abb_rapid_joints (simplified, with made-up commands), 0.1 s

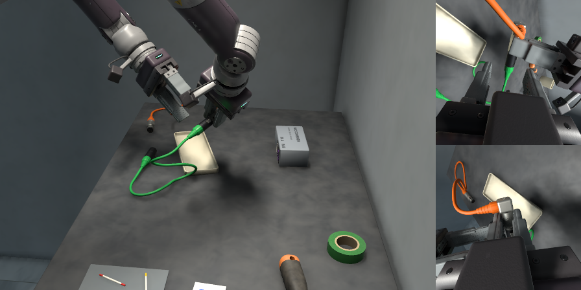R joints 10 46 24 67 52 47 -58, 587 -153 128, 22 55 -81, 23 -83 -50, 18. L joints -18 38 38 67 89 39 -56, 542 -113 144, 23 -74 -63, -6 -66 75, 53. Torso joints 735. Camera 22 -845 543, 56 68 -48, 77 -63 1
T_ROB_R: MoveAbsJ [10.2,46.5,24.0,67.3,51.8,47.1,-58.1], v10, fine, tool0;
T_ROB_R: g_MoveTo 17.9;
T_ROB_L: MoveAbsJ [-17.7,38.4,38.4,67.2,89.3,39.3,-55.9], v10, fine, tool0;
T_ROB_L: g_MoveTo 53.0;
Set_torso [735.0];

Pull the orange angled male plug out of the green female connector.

T_ROB_R: MoveAbsJ [10.1,46.3,24.2,67.5,52.0,47.0,-58.3], v10, fine, tool0;
T_ROB_R: g_MoveTo 0.3;
